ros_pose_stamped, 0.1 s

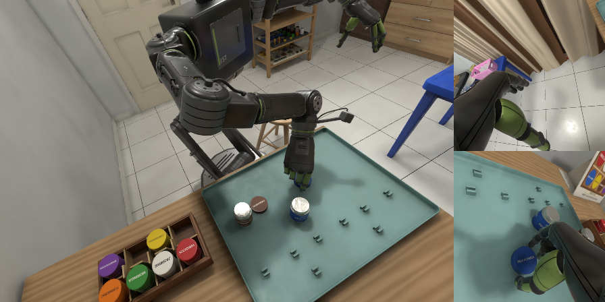R 485 -196 23, -1 1 -100, 40 -92 -1, 39, tips 15 10 124, 15 84 125, 6 44 74, -10 41 66, -21 39 60. L 437 281 208, 0 0 -100, -100 0 0, 96, tips 15 12 123, 21 -106 124, 4 -106 125, -13 -107 122, -28 -104 102. Base. Camera 607 -566 570, -52 45 -73, 77 62 -17
right_pose: {position: {x: 0.4852, y: -0.1956, z: 0.0225}, orientation: {x: -0.979, y: -0.203, z: 0.003, w: 0.006}}
right_gripper: {position: 0.0387}
right_thumb: {thumb_x: 0.0146, thumb_y: 0.0100, thumb_z: 0.1242}
right_index: {index_x: 0.0150, index_y: 0.0837, index_z: 0.1255}
right_middle: {middle_x: 0.0064, middle_y: 0.0437, middle_z: 0.0744}
right_ring: {ring_x: -0.0101, ring_y: 0.0406, ring_z: 0.0658}
right_little: {little_x: -0.0210, little_y: 0.0388, little_z: 0.0595}
left_pose: {position: {x: 0.4374, y: 0.2810, z: 0.2083}, orientation: {x: 0.707, y: -0.707, z: 0.000, w: 0.001}}
left_gripper: {position: 0.0960}
left_thumb: {thumb_x: 0.0151, thumb_y: 0.0120, thumb_z: 0.1231}
left_index: {index_x: 0.0211, index_y: -0.1057, index_z: 0.1242}
left_middle: {middle_x: 0.0040, middle_y: -0.1062, middle_z: 0.1253}
left_ring: {ring_x: -0.0125, ring_y: -0.1069, ring_z: 0.1215}
left_little: {little_x: -0.0281, little_y: -0.1044, little_z: 0.1022}
base: {forward: 0.0000, left: 0.0000, turn_left: 0.000}

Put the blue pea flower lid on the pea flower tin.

right_pose: {position: {x: 0.4848, y: -0.1958, z: 0.0198}, orientation: {x: -0.979, y: -0.203, z: 0.002, w: 0.007}}
right_gripper: {position: 0.0393}
right_thumb: {thumb_x: 0.0147, thumb_y: 0.0097, thumb_z: 0.1242}
right_index: {index_x: 0.0151, index_y: 0.0843, index_z: 0.1248}
right_middle: {middle_x: 0.0064, middle_y: 0.0437, middle_z: 0.0745}
right_little: {little_x: -0.0207, little_y: 0.0388, little_z: 0.0597}
left_pose: {position: {x: 0.4371, y: 0.2809, z: 0.2085}, orientation: {x: 0.707, y: -0.707, z: -0.001, w: 0.000}}
